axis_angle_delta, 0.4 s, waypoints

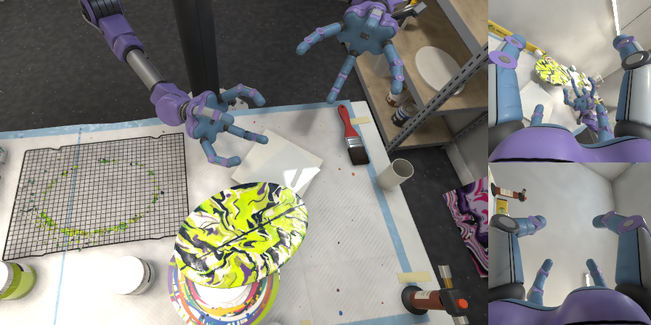R 643 -253 983, 87 26 42, -22 -55 81, 122, tips 0 -71 179, 70 0 179, 0 70 179, -70 0 179. L 689 -6 1062, 41 -91 -3, 5 -1 100, 195, tips 0 110 179, 110 0 179, 0 -110 179, -110 0 179. Camera 904 -476 1521, -33 28 -90, 61 79 2

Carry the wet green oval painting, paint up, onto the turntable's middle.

right position: -0.5 2.4 -2.9; rotation: 0.94 0.34 -0.03 34.0; gripper: 12.3; thumb: 0.0 0.0 0.0; index: 0.0 0.0 0.0; middle: 0.0 0.0 0.0; ring: 0.0 0.0 0.0
left position: 0.0 0.0 0.0; rotation: 0.54 0.80 0.27 0.3; middle: 0.0 0.0 0.0; ring: 0.0 0.0 0.0
